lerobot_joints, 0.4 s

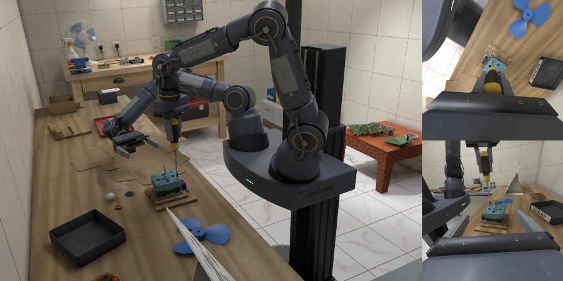R joints 46 63 35 73 21 93 56, 469 -208 130, -26 96 -7, 97 26 0, 110. L joints -44 32 -6 91 -13 70 162, 402 -24 234, 0 0 -100, 88 47 0, 29. Torso joints 500. Base. Camera 727 977 640, -38 -84 -38, -90 43 -5
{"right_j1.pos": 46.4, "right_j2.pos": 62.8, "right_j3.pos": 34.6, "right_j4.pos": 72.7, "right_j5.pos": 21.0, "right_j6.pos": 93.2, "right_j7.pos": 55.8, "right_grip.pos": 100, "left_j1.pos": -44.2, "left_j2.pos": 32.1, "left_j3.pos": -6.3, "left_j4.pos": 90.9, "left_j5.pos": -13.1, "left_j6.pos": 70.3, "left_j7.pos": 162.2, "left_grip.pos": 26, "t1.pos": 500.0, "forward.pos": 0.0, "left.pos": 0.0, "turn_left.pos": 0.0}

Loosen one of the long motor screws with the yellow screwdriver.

{"right_j1.pos": 46.4, "right_j2.pos": 62.8, "right_j3.pos": 34.6, "right_j4.pos": 72.8, "right_j5.pos": 21.0, "right_j6.pos": 93.2, "right_j7.pos": 55.7, "right_grip.pos": 100, "left_j1.pos": -37.9, "left_j2.pos": 31.8, "left_j3.pos": 2.5, "left_j4.pos": 90.1, "left_j5.pos": -17.6, "left_j6.pos": 72.2, "left_j7.pos": 122.0, "left_grip.pos": 0, "t1.pos": 500.2, "forward.pos": 0.1, "left.pos": 0.0, "turn_left.pos": 0.0}
